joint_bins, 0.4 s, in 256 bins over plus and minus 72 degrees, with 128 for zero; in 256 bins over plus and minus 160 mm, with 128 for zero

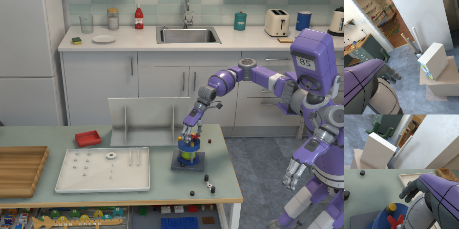R joints 123 77 -106 110 84 -44 6, 501 -295 163, 0 0 -100, 88 48 0, 73, tips 13 2 124, 23 91 125, 6 91 125, -10 40 66. L joints 50 86 23 127 84 -108 49, 362 385 397, 0 0 -100, -94 -34 0, 96, tips 15 12 123, 21 -106 124, 4 -106 125, -13 -107 122. Torso joints 435. Base. Camera 1018 1305 1169, -22 -86 -47, -97 24 2

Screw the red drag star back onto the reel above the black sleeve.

132 120 123 125 126 130 135 193 129 129 128 128 128 128 128 128 128 128 128 128 128 128 128 128 128 128 128 255 128 128 128 128 128 128 128 128 128 128 128 128 128 128 128 128
